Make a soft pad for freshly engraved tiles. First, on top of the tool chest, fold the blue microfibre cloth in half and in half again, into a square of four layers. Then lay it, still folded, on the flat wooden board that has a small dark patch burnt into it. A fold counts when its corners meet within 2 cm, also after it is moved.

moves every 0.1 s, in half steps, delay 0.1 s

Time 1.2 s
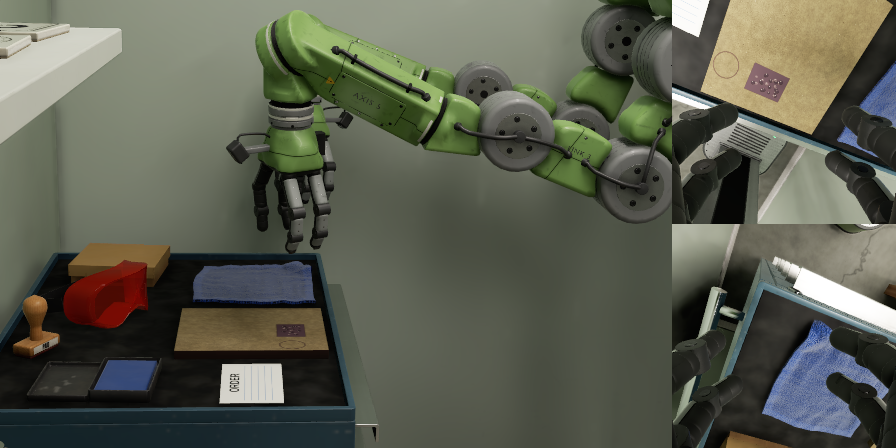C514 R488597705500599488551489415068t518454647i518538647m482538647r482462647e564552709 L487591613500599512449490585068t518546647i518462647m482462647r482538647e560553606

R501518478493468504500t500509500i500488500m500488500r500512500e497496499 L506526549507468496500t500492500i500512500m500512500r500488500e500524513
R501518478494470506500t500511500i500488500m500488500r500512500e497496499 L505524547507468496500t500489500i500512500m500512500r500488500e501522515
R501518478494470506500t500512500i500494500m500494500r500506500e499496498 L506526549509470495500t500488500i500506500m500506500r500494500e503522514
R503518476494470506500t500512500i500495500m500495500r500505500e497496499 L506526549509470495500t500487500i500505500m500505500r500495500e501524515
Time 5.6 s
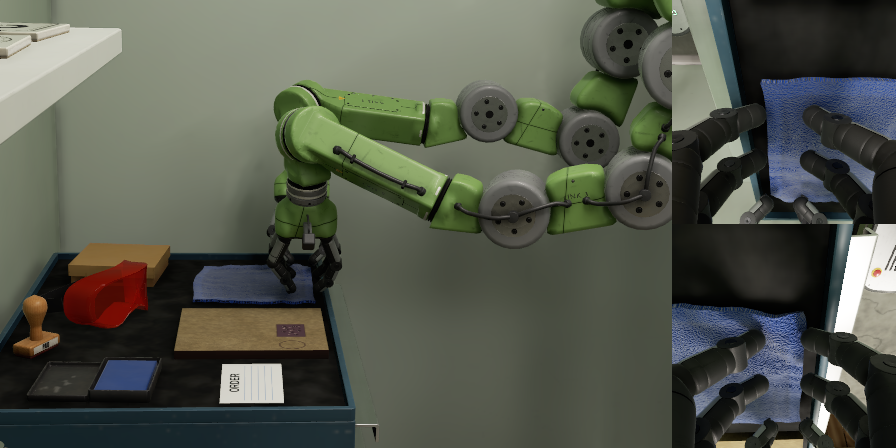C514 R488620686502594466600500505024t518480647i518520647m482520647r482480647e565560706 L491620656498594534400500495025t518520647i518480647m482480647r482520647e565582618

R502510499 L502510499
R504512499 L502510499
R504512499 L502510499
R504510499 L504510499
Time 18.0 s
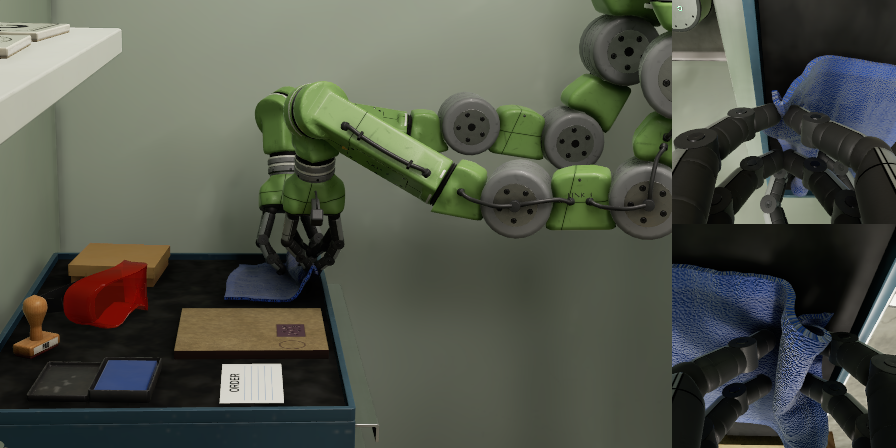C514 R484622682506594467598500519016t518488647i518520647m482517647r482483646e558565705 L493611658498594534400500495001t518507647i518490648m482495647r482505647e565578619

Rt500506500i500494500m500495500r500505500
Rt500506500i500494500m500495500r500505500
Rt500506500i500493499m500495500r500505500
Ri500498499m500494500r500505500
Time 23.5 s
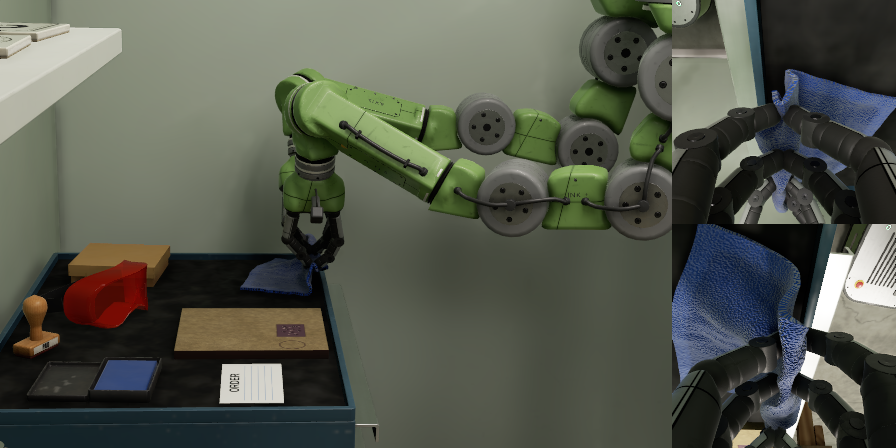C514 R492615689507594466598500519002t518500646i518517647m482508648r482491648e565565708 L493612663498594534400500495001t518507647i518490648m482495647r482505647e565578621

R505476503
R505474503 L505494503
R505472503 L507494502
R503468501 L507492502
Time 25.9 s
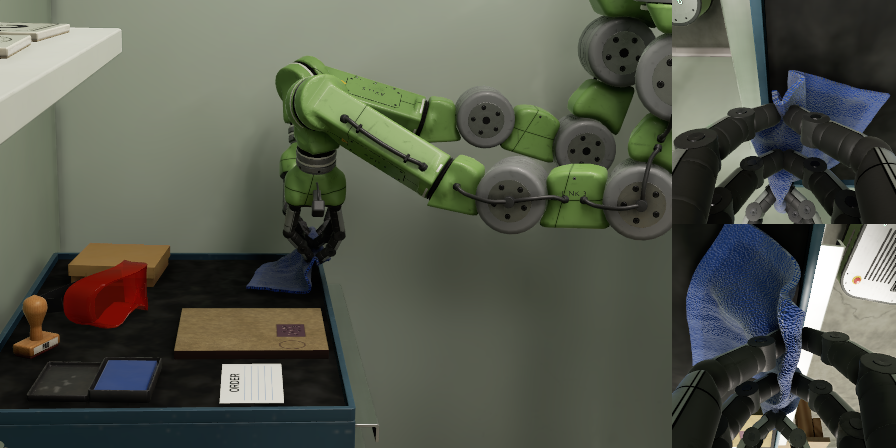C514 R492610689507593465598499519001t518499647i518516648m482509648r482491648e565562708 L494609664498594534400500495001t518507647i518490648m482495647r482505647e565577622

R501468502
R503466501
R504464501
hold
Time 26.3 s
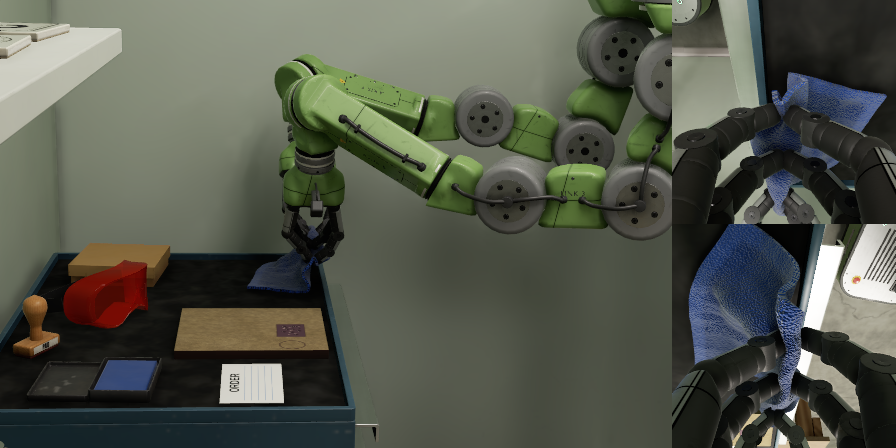C514 R492609689507593465598499519001t518499647i518516648m482509648r482491648e565562708 L493610664499594534400500495001t518507647i518490648m482495647r482505647e565577622

hold
R502468499
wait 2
R503466501501500502500
R503464501496500501500
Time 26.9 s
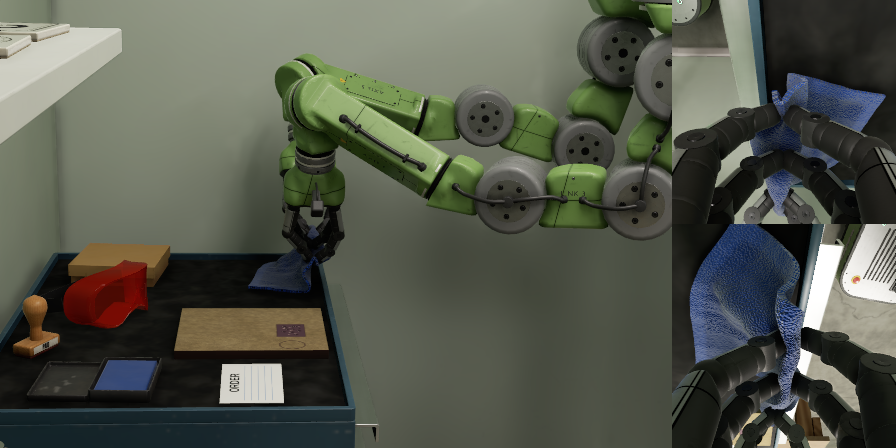C514 R492609689508593465598499519001t518499647i518516648m482509648r482491648e565562708 L494610664499594534400500495001t518507647i518490648m482495647r482505647e565577622

R501464504492500501500
R501466504491500499500
R501468504491500499500r500539473
R499466503491502499500
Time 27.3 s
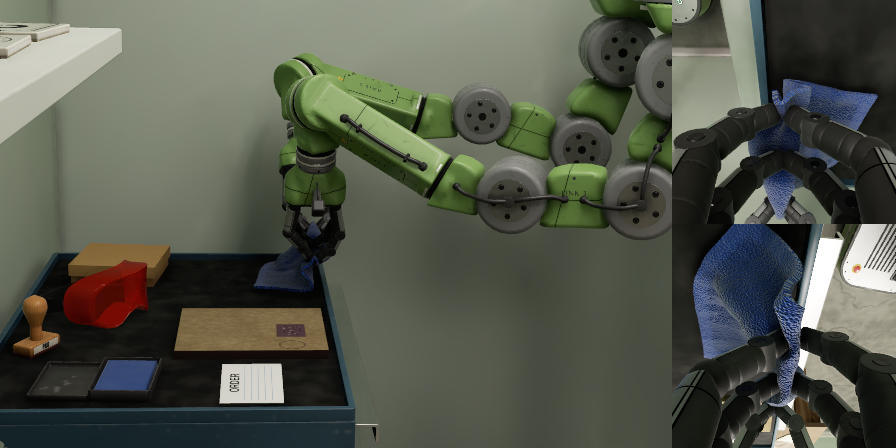C514 R492607690509591459598499519001t518499647i518516648m482509648r482491648e564561710 L494609664499594534400500495001t518507647i518490648m482495647r482505647e565577622

R501464502489502499500
R503464501490500501500
R503462503490500501500
R503462503489500499500
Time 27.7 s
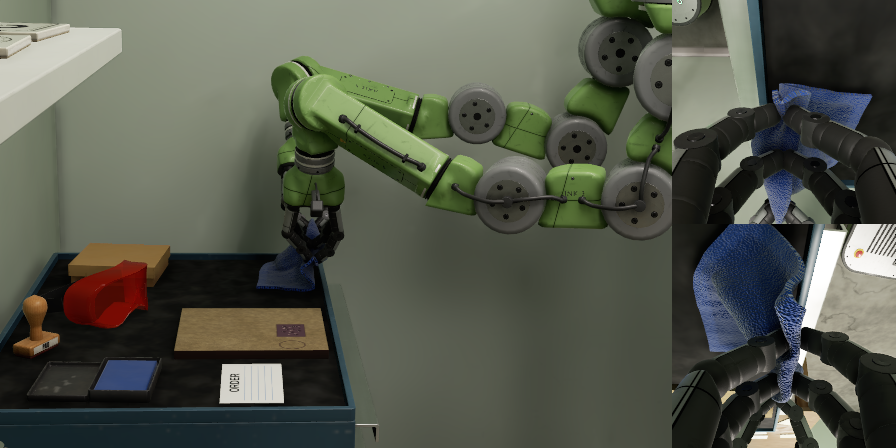C514 R492607690510587452598499519001t518499647i518516648m482509648r482491648e563561712 L493610664499594534400500495001t518507647i518490648m482495647r482505647e565577622

R503468503494500500500
R503496501497500499500
hold
hold
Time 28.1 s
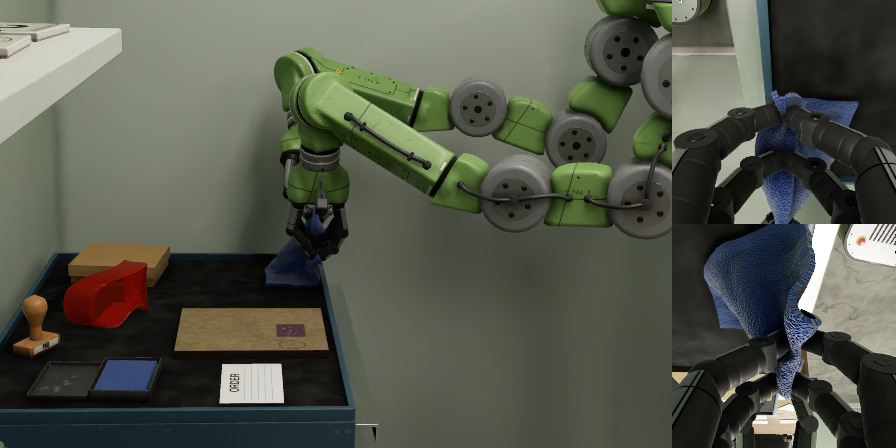C514 R492602691510585448598500518000t518500646i518516647m482509648r482491648e562559713 L495609664498594534400500495001t518507647i518490648m482495647r482505647e565577622

hold
L503500497
hold
hold
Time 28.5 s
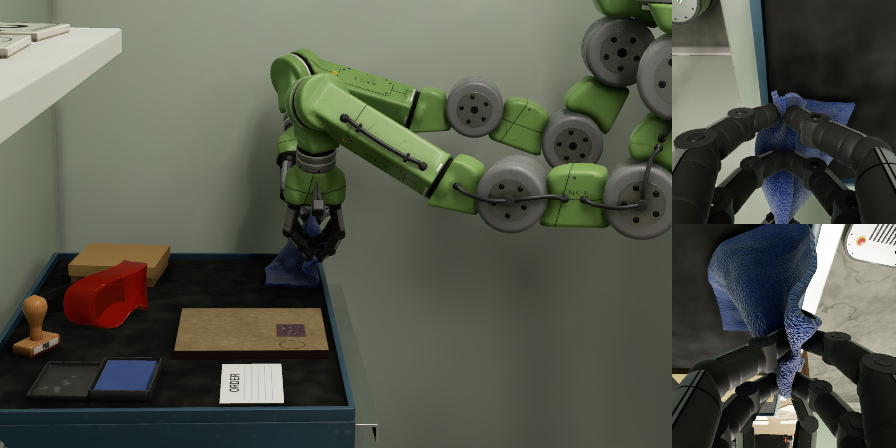C514 R491602691510585448598500518000t518500646i518516647m482509648r482491648e562559713 L494609664498594534400500495001t518507647i518490648m482495647r482505647e565577622

hold
hold
R499494496501500502500 L496486493
R496488493504500505500 L492472488499500503500
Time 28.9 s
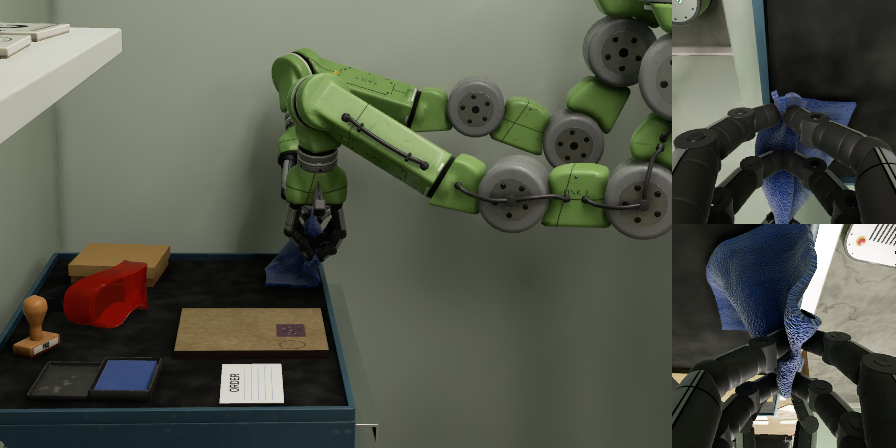C514 R492602691510585448598500518000t518500646i518516647m482509648r482491648e562559713 L494609664498594534400500495001t518507647i518490648m482495647r482505647e565577622

R492484490504502507500 L491462486
R492482488504502507500 L489456487501500502500
R489482487504502507500 L485452486501498504500
R487482485507502508500 L481452487499498504500
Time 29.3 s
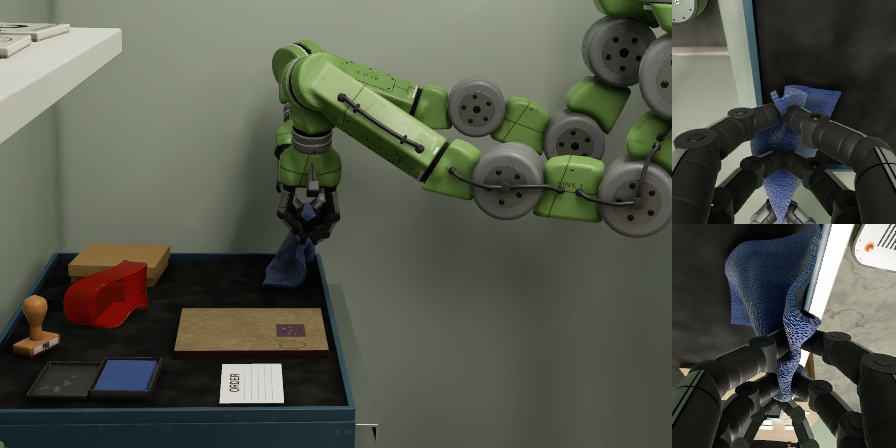C514 R489599689505587451598504517000t518500646i518516647m482508648r482491648e562559712 L491600661497594534400498495001t518507647i518490648m482495647r482505647e562573621

R483484487507502508500 L477452489499500504500
R477486489508502510500 L471452489500500506500
R473488488508502510500 L468456492500498506500
R471490489506502511500m500461473 L464460493500498506500
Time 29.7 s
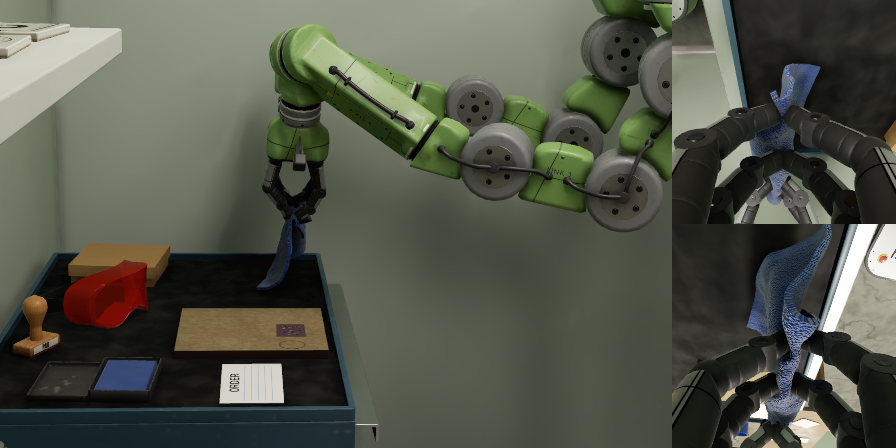C514 R484596686499590456598509516000t518500646i518516647m482508648r482491648e560558710 L485591659493594534400495494001t518507647i518490648m482495647r482505647e558566621

R465492490506502511500 L460464494500498506500
R463496491508502510500 L458468495501498508500
R461496492508504512500 L455472498499498509500e471466501
R460498494506504513500 L456474500499500509500
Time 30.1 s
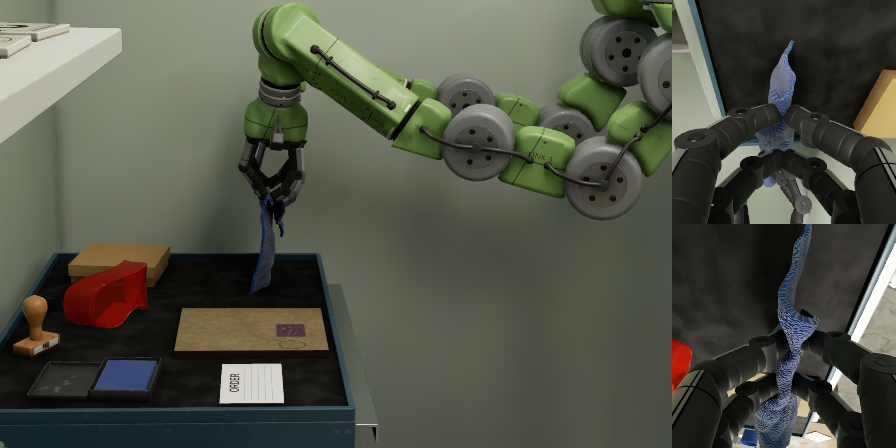C514 R475595684492592461598515516000t518500646i518516647m482508648r482491648e556557708 L475583658488593534401490493001t518507647i518490648m482495647r482505647e552559621

R462500494506502511500 L458476499501500508500
R465502495505502509500 L460482499501498508500
R467502496505502509500 L462482500501498508500
R472500497505502509500 L468484500498498507500
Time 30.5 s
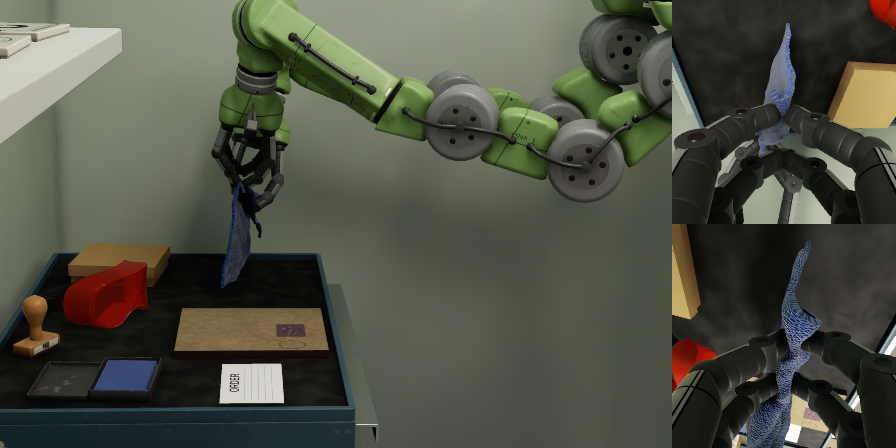C514 R466595683485592465597521515000t518500646i518516647m482508648r482491648e552556706 L465579658483593534401485492001t518507647i518490648m482495647r482505647e546553622

R487500498 L483490499
R500498500
R504498501 L506496500501500502500
L506496498
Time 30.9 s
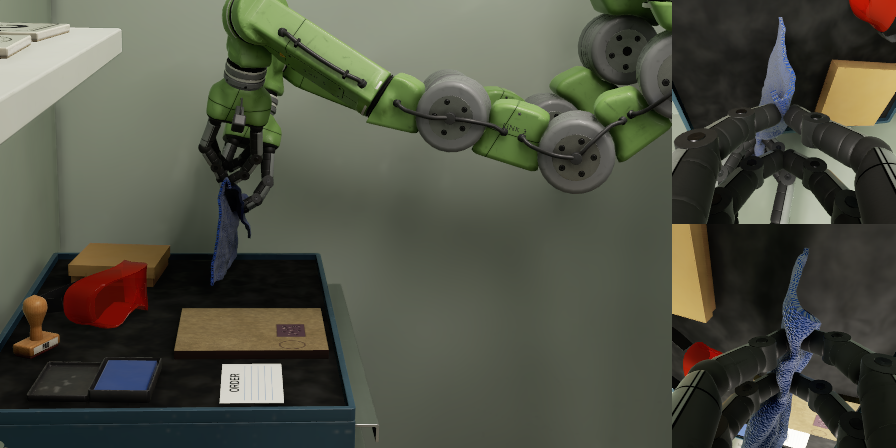C514 R463596683482592466596524514000t518500646i518516647m482508648r482491648e550556705 L461578658481593533402483492001t518507647i518490648m482495647r482505647e543550623

L504498499
hold
hold
hold
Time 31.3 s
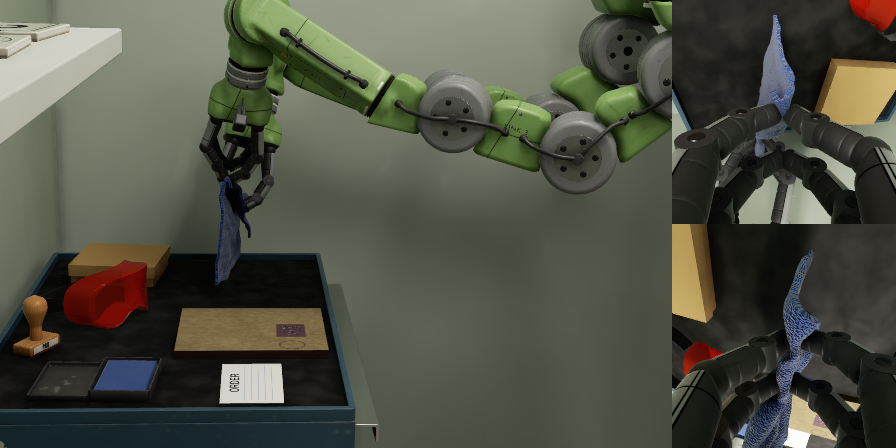C514 R463596683482592466596524514000t518500646i518516647m482508648r482491648e550556705 L461578658481592533402482492001t518507647i518490648m482495647r482505647e543550623

hold
hold
hold
hold
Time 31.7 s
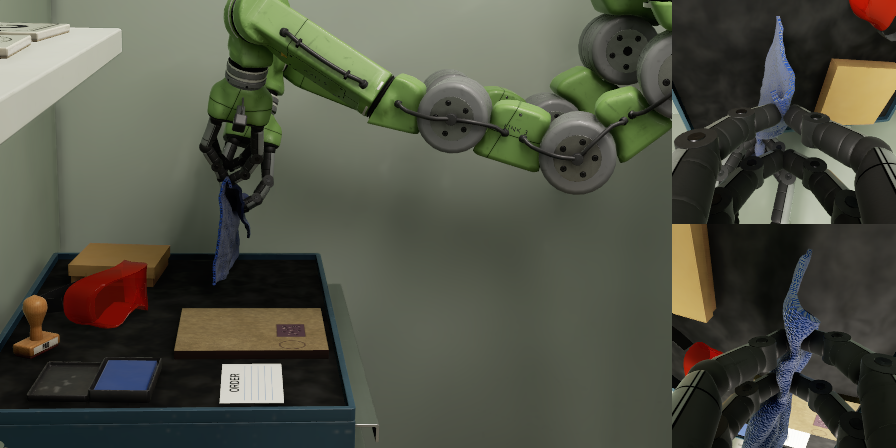C514 R463595683482592466596524514000t518500646i518516647m482508648r482491648e550556705 L461578659481592533402482492001t518507647i518490648m482495647r482505647e543550623

hold
hold
hold
hold
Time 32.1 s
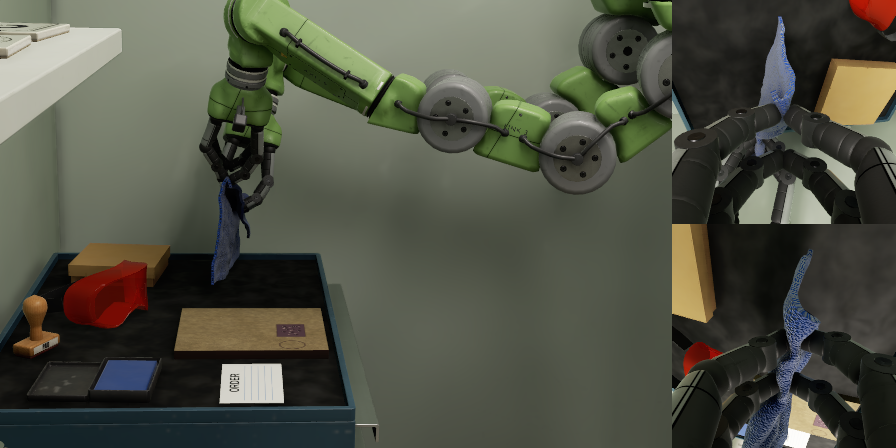C514 R463596683482592466596524514000t518500646i518516647m482508648r482491648e550556705 L461578658481592533402482492001t518507647i518490648m482495647r482505647e543550623

R504500499 L506500498
R510506499 L512506498499500498500
R515514499 L518514498
R517518501 L523520499499500498500
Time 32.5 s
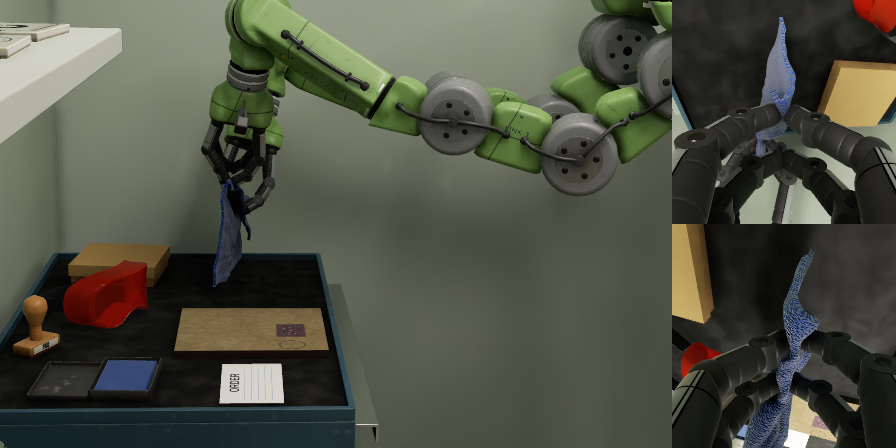C514 R464597683482592466596524514000t518500646i518516647m482508648r482491648e551556705 L462579658482593533402483492001t518507647i518490648m482495647r482505647e544551623

R519518500e515508499 L525524498501502496500
R521520499e513510500 L527524498501502496500
R523520499e513518500 L530526496499500496500e506510498
R525522498499500498500 L533528498500500494500e516518497
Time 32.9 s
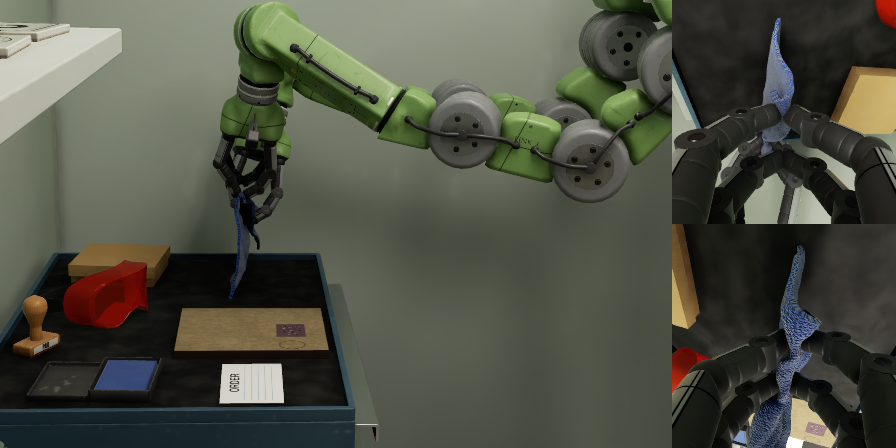C514 R467602683482592466596524514000t518500646i518516647m482508648r482491648e554559705 L467585658484593533401486493001t518507647i518490648m482495647r482505647e547555622

R525516498499498498500 L533526498500502494500e516520497
R527518498501498496500 L535530497500502494500e515524495
R525514498501500496500 L535528497500502494500e517522494
R527512498500500494500 L536530494500502494500e517524494
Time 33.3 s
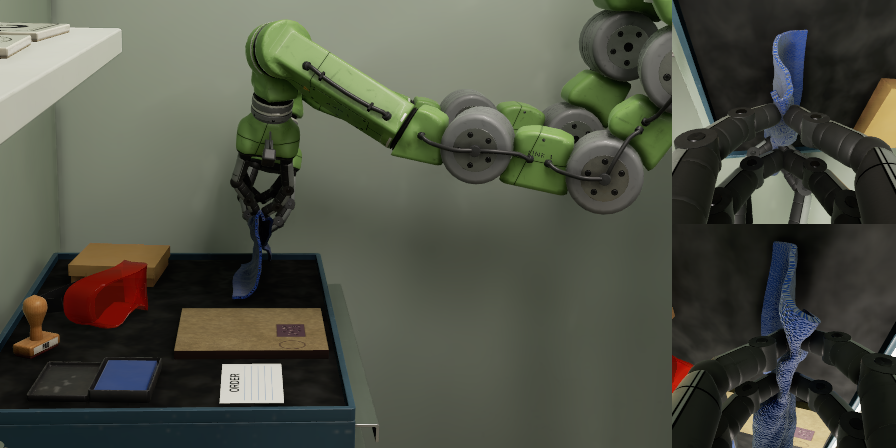C514 R472606683484593466597522515000t518500646i518516647m482508648r482491648e558564705 L474591658489594533401490493001t518507647i518490648m482495647r482505647e551560621

R527510498499498492500 L537530496502500493500e515526495
R524510496499498492500 L535530497502500493500
R520510498499498492500 L532530496502502493500
R518510498501498489500 L528528497500502494500
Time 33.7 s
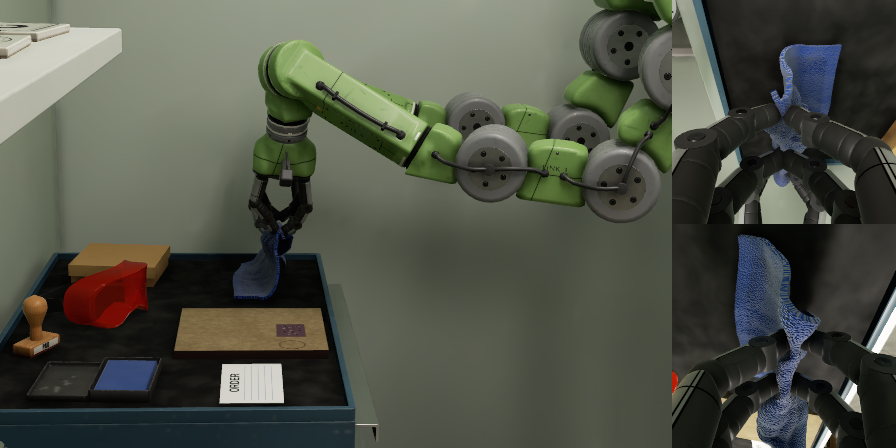C514 R477608682490593466597516515000t518500646i518516647m482508648r482491648e560565705 L482598657493594534400495494001t518507647i518490648m482495647r482505647e556566620

R513512500500498487500 L525526498500502494500
R508514499500496487500 L520526498
R503516501501496489500 L516524499501500496500
R500516500499498490500 L513522500
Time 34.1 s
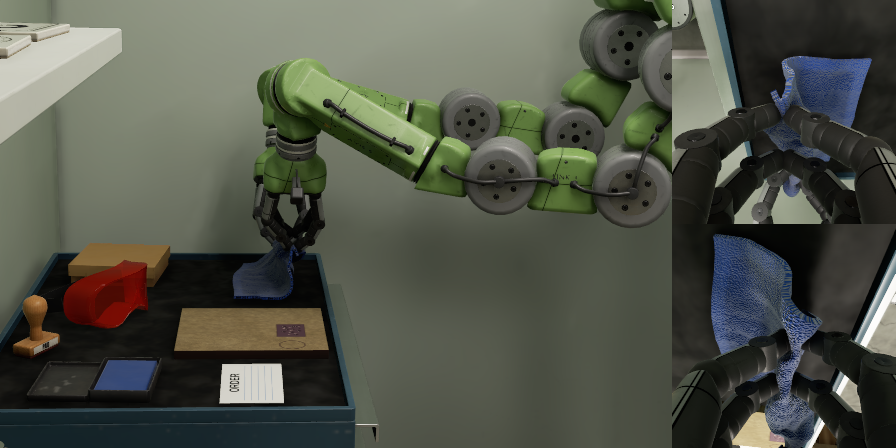C514 R480612682499594466598507518000t518500646i518516647m482508648r482491648e558563705 L486604656497594534400499495001t518507647i518490648m482495647r482505647e559570619

R497516499499500492500 L508520499
R494514500500500494500e475502500 L504518499e498504501
R491512499 L502514499
R489510499 L503512501
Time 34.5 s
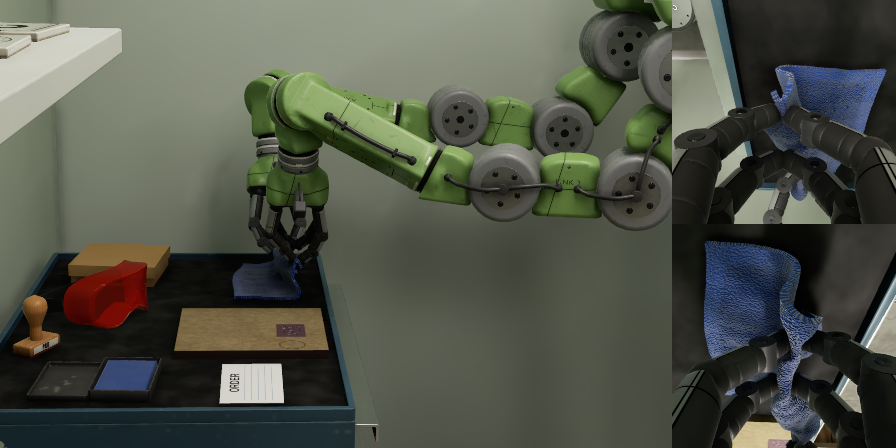C514 R478615682505594465598501518000t518500646i518516647m482508648r482491648e553562705 L487609656498594535400500495001t518507647i518490648m482495647r482505647e561573619

R489510499500500500500 L500510500
R491510499 L500508500
R492508501 L500506500
L500504500
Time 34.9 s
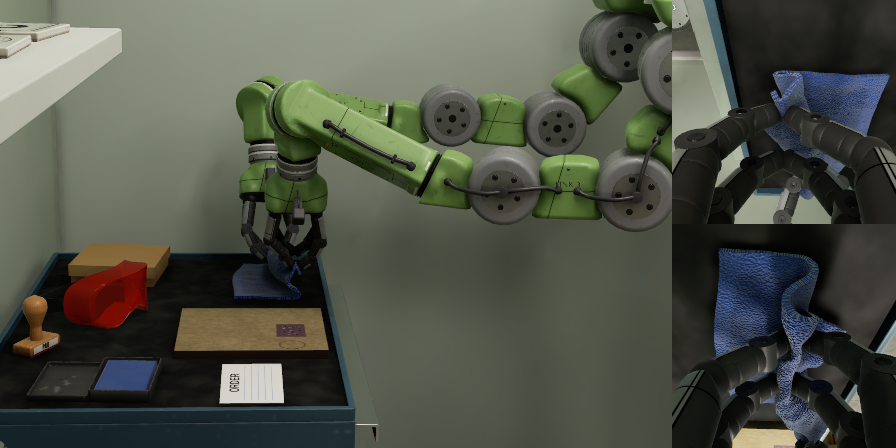C514 R475618682506594465598501518000t518500646i518516647m482508648r482491648e550562705 L487611657498594535400500495001t518507647i518490648m482495647r482505647e561574619

R500498500
hold
hold
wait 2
L500498500
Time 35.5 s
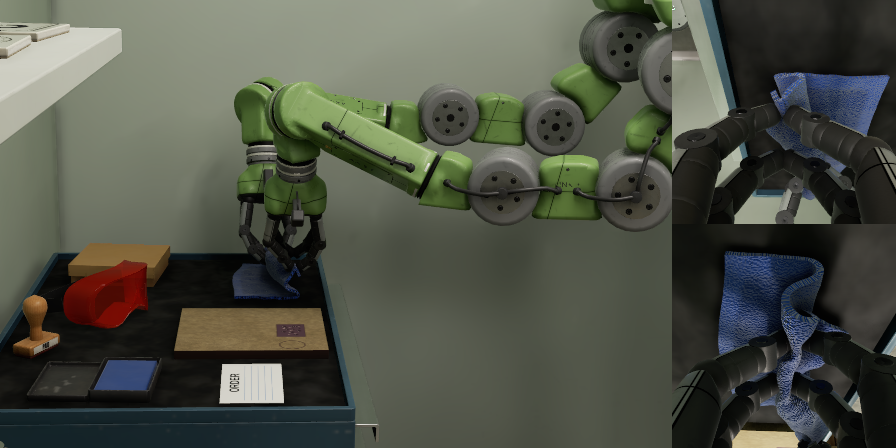C514 R475618682505594465598501518000t518500646i518516647m482508648r482491648e549561705 L487611657498594535400500495001t518507647i518490648m482495647r482505647e561574619

L498500501
hold
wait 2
Rt500518488i500468482m500467479r500533479
Rt500500496i500485492m500488491r500513491
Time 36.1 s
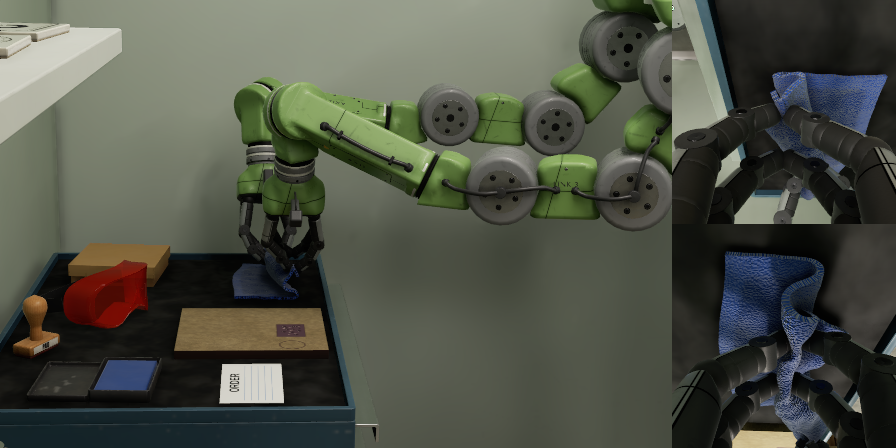C514 R475618682505594465598501518000t518500646i518516647m482508648r482491648e549561705 L486612657498594535400500495001t518507647i518490648m482495647r482505647e560574619

Rt500482500i500502498m500509498r500492498
Rt500478501i500508500m500514499r500486499
Rt500479501i500511501m500516500r500484500
Rt500491501i500507502m500510501r500490501
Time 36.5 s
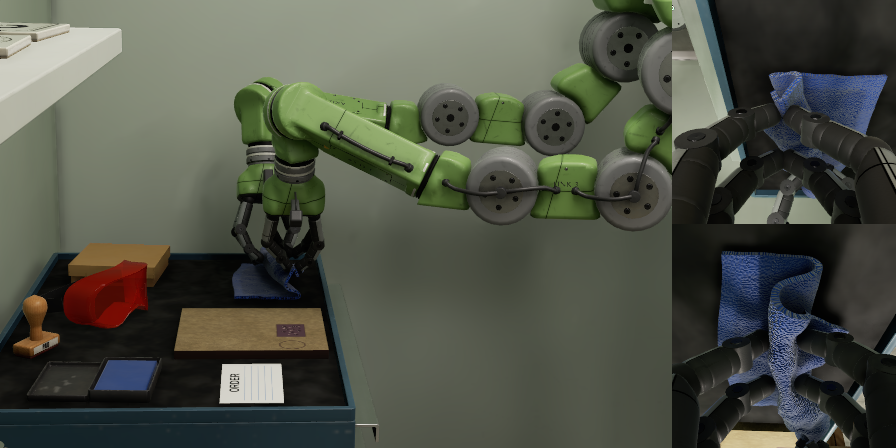C514 R475618682505594465598501518022t518481646i518519646m482518646r482482646e549561705 L486612657498594535400500495001t518507647i518490648m482495647r482505647e560574619

Rt500499500i500502500m500503500r500497500
hold
Rm500499500r500501500
R500498500t500501500
R497498499
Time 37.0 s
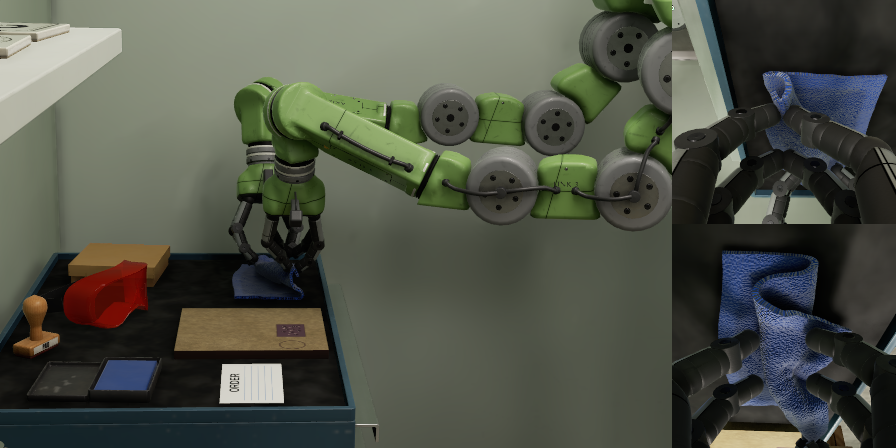C514 R475618682505594465598501518030t518476646i518523646m482524646r482476646e549561705 L486612657498594535400500495001t518507647i518490648m482495647r482505647e560574619

R496496499
R494494500
R492492501
R492490501
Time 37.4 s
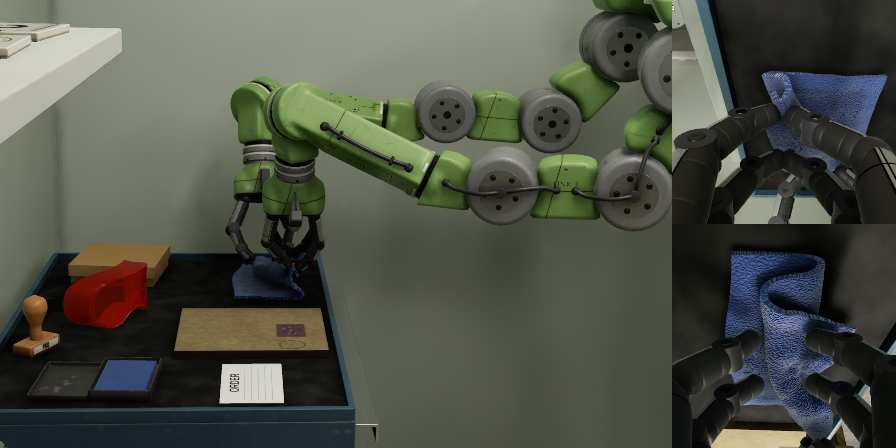C514 R473618682505594465598501518030t518477646i518523646m482523646r482477646e547560705 L486612657498594535400500495001t518507647i518490648m482495647r482505647e560574619

R492486501
R494482502
R496478501
R500474500
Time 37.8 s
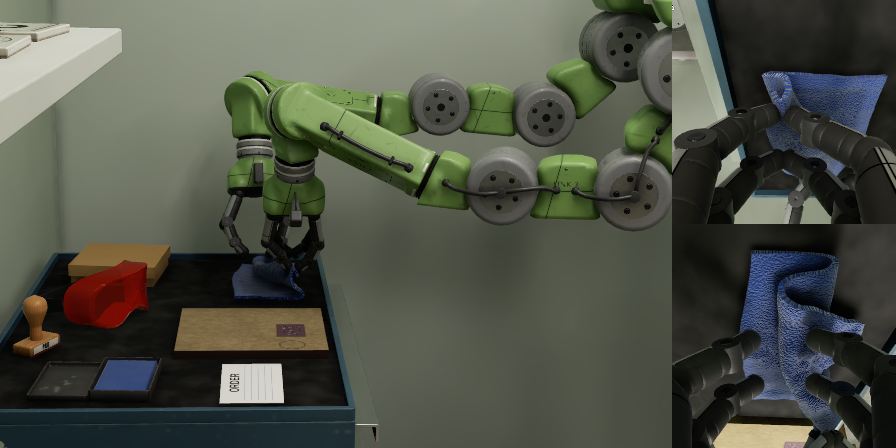C514 R470615682505594465598501518030t518477646i518523646m482523646r482477646e545557705 L486612657498594535400500495001t518507647i518490648m482495647r482505647e560574619

R502468499
R511472501500504500500
R520478502501512497500
R526482502502518499500
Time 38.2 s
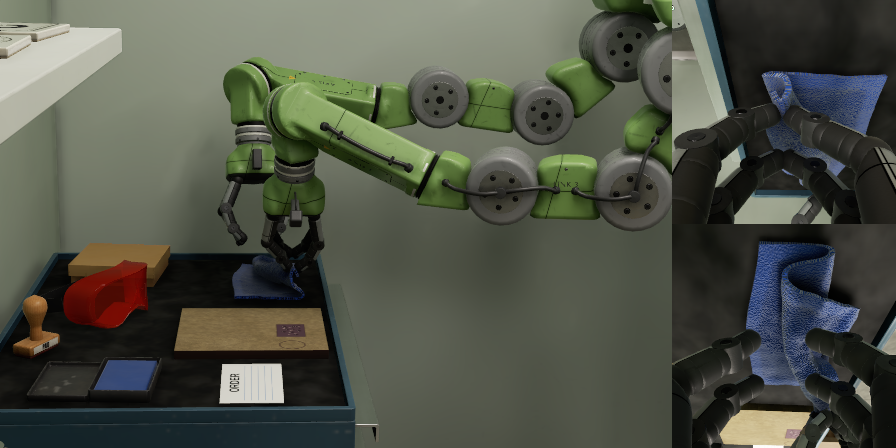C514 R470609682505594465599501517030t518477646i518523646m482523646r482477646e545554705 L486612657498594535400500495001t518507647i518490648m482495647r482505647e560574619

R530482501500518500500
R534490499499518498500
R534496499499518498500
R531504498501518497500
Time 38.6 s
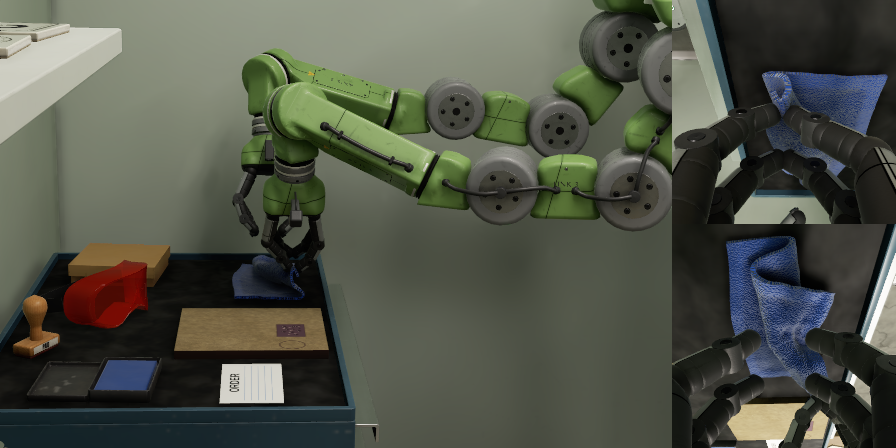C514 R476606683500594465600501503030t518477646i518523646m482523646r482477646e552560705 L486611657498594535400500495001t518507647i518490648m482495647r482505647e560574619

R527506498501518497500
R520504498500512500500
R510500499500504500500
hold
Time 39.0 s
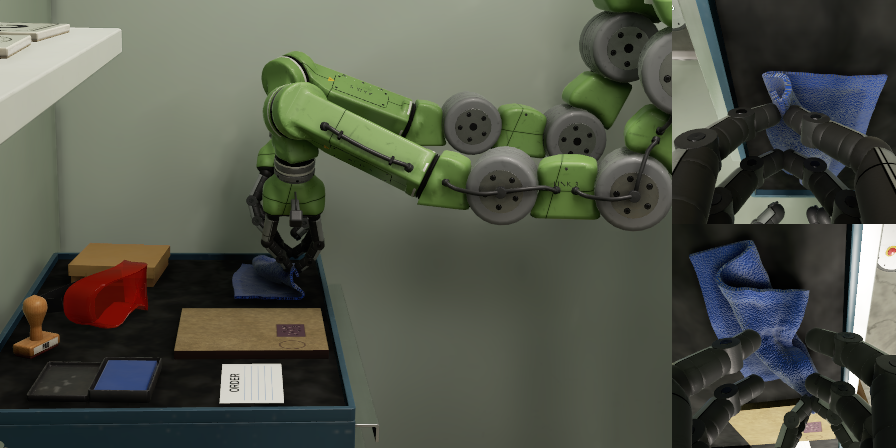C514 R481607682497594466600500491030t518477646i518523646m482523646r482477646e559565705 L486612657498594535400500495001t518507647i518490648m482495647r482505647e560574619

hold
R505508496501504504500t500501500m500499500 Le500488500
R508516493501510508500
R512524492501512508500t500507498i500490497m500490497r500510497
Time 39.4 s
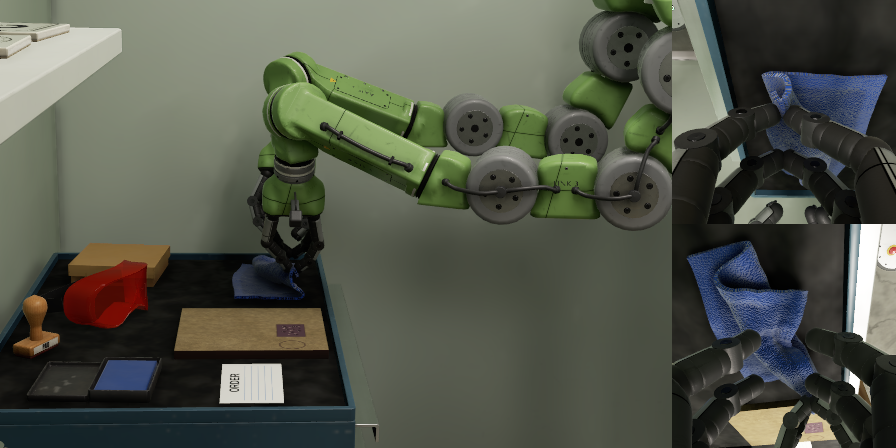C514 R481608682496594466599501489030t518477646i518523646m482523646r482477646e560566705 L486612657498594535400500495001t518507647i518490648m482495647r482505647e560573619

R512528492501512508500t500502500i500499500m500498500r500501500
R507528496501512508500t500503499i500497499m500496499r500503499
R504528499501510508500t500510496i500486495m500486495r500514495
R502526499502508506500t500501500i500499500m500499500r500501500
